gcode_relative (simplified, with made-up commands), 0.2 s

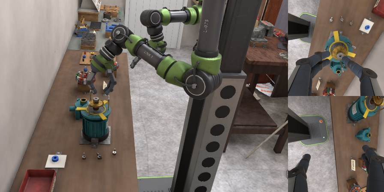R 151 -162 1040, 28 11 -95, 96 -4 28, 126, tips 0 -75 146, 12 74 147, -12 74 147. L 369 24 1032, 4 1 -100, 98 20 5, 29, tips 0 24 146, 12 -23 146, -12 -22 147. Base. Camera 388 1026 1607, -17 -85 -51, -99 14 9

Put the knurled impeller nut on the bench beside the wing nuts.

T2 G91 G1 X5.1 Y-1.5 Z-0.1 A0.1 B0.7 C0.2 S29.9
